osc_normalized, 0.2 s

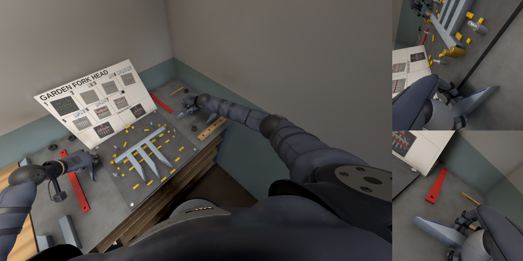R 677 -109 870, 16 6 -98, 92 34 17, 34, tips 15 22 124, 23 71 125, 6 72 125, -10 40 66, -22 39 59. L 451 419 872, 30 32 -90, -52 85 13, 20, tips 15 -29 124, 23 -64 125, 6 -64 125, -10 -43 56, -22 -41 51. Base. Head -14 56. Camera 119 -17 1477, 54 -14 -83, -25 -97 0

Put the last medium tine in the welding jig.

[0.000, 0.000, 0.000, 0.000, 0.000, 0.000, 0.28, 0.000, 0.000, 0.000, 0.000, 0.000, 0.000, 0.000, 0.000, 0.000, 0.000, 0.000, 0.000, 0.000, 0.000, 0.000, 0.000, 0.000, 0.000, 0.000, 0.000, 0.000, 0.89, 0.000, 0.000, 0.000, 0.000, 0.000, 0.000, 0.000, 0.000, 0.000, 0.000, 0.000, 0.000, 0.000, 0.000, 0.000, 0.000, 0.000, 0.000, 0.000, 0.000]
